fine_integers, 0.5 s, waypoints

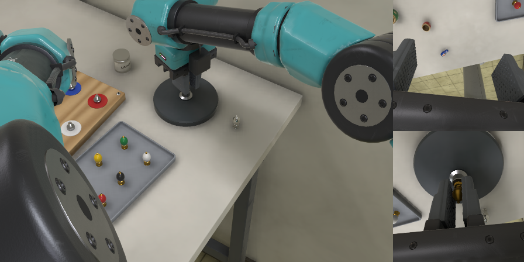R 835 -95 837, 0 0 -100, 15 -99 0, 12. L 672 256 980, 0 0 -100, 0 -100 0, 94. Camera 160 283 1621, 55 -33 -77, -50 -87 1
83470,-9501,83696,-31303,-2412,-21,1235,67221,25642,97983,31409,-5,4,9400

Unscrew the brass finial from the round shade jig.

83473,-9499,83902,-30679,6700,-31,2784,67214,25642,97990,31409,-5,5,9400
